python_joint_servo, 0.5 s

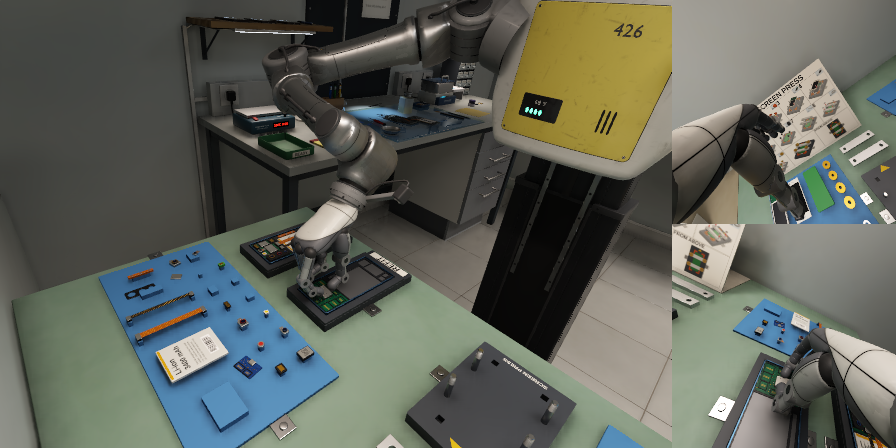R joints 51 56 -67 122 -150 71 -90, 527 -133 825, 3 19 -98, 100 -8 2, 3, tips 17 37 122, 19 63 124, 7 49 67, -12 46 60. L joints 53 77 -36 132 64 -86 64, 589 306 1112, 0 0 -100, -100 0 0, 104, tips 9 10 133, 25 -112 135, 7 -113 135, -11 -113 131. Torso joints 721. Base. Camera 850 219 1229, -60 -63 -50, -75 65 7
right.servo_j([0.888, 0.970, -1.164, 2.123, -2.622, 1.241, -1.563])
right.gripper.move(0.003)
right.move_thumb(0.017, 0.037, 0.122)
right.move_index(0.019, 0.063, 0.124)
right.move_middle(0.007, 0.049, 0.067)
right.move_ring(-0.012, 0.046, 0.060)
left.servo_j([0.923, 1.338, -0.622, 2.296, 1.121, -1.495, 1.112])
left.gripper.move(0.104)
left.move_thumb(0.009, 0.010, 0.133)
left.move_index(0.025, -0.112, 0.135)
left.move_middle(0.007, -0.113, 0.135)
left.move_ring(-0.011, -0.113, 0.131)
torso.move(0.721)
base.move(0.000, 0.000, 0.000)

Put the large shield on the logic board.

right.servo_j([0.883, 0.969, -1.166, 2.120, -2.628, 1.237, -1.563])
right.gripper.move(0.001)
right.move_middle(0.007, 0.049, 0.068)
right.move_ring(-0.011, 0.046, 0.060)
